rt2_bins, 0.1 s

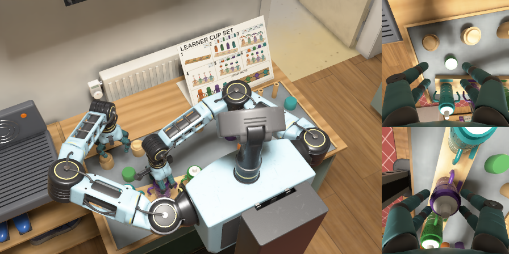R 320 159 134, 0 0 -100, 99 14 0, 55, tips 18 -35 131, 19 35 131, -19 35 130, -19 -35 131. L 501 261 175, 0 0 -100, -17 -99 0, 60, tips 19 38 131, 19 -39 131, -19 -38 131, -19 38 131. Base. Camera -359 343 1403, 54 -25 -81, -45 -89 -3

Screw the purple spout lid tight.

0 128 128 128 128 128 128 130 128 128 128 128 128 128 128 128 128 128 128 128 128 128 128 128 128 128 117 128 128 128 128 128 128 128 128 128 128 128 128 128 128 128
